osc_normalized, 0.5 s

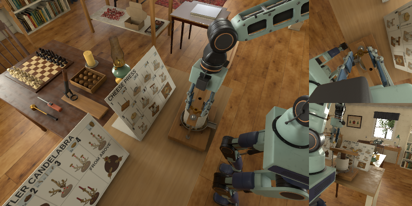R 409 103 294, 3 14 -99, 98 -19 1, 50. Base. Camera 392 502 833, 26 -53 -80, -92 -39 -3

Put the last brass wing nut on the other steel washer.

[0.001, 0.000, -0.166, 0.000, 0.000, 0.000, 0.41, 0.000, 0.000, 0.000]
